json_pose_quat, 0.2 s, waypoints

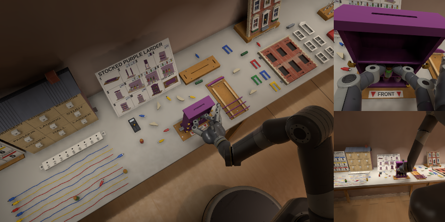R 676 -86 126, 85 -24 -47, -25 -97 4, 14, tips 0 -20 176, 30 114 166, 0 17 179, -30 105 171. Base. Camera 464 342 1300, 28 -26 -92, -68 -74 0
{"arm": {"position": [0.676, -0.086, 0.126], "rotation": [0.083, 0.853, -0.097, 0.506], "gripper": 0.014, "thumb": [0.000, -0.020, 0.176], "index": [0.030, 0.114, 0.166], "middle": [0.000, 0.017, 0.179], "ring": [-0.030, 0.105, 0.171]}, "base": [0.000, 0.000, 0.000]}

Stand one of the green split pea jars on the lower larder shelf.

{"arm": {"position": [0.673, -0.086, 0.126], "gripper": 0.020, "thumb": [0.000, -0.024, 0.176], "index": [0.030, 0.115, 0.166], "middle": [0.000, 0.020, 0.179]}, "base": [0.000, 0.000, -0.001]}
